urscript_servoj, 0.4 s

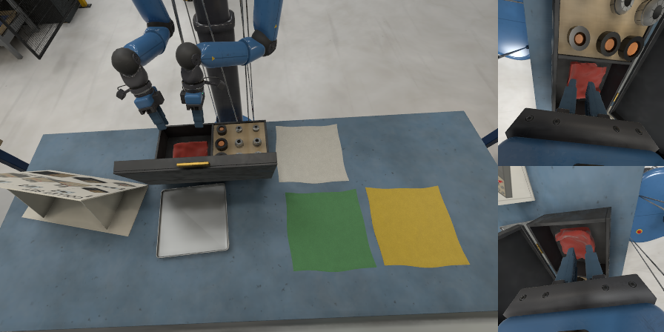R joints 8 -23 135 12 -93 -95, 353 -206 142, 33 16 -93, -94 3 -33, 20. L joints -53 0 115 -13 -99 -43, 357 -72 142, 33 -8 -94, 94 -3 33, 20. Torso joints 802. Base. Camera 889 91 788, -46 0 -89, 8 100 -4
servoj([0.1340, -0.4043, 2.3493, 0.2093, -1.6224, -1.6558]) # right
rq_move(201) # right
servoj([-0.9261, -0.0078, 2.0089, -0.2212, -1.7283, -0.7530]) # left
rq_move(199) # left
set_torso([0.802])
set_base([0.000, 0.000, 0.0000])

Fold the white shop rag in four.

servoj([0.1402, -0.3946, 2.3655, 0.2104, -1.6595, -1.6547]) # right
servoj([-0.9201, -0.0045, 2.0267, -0.2148, -1.7511, -0.7610]) # left
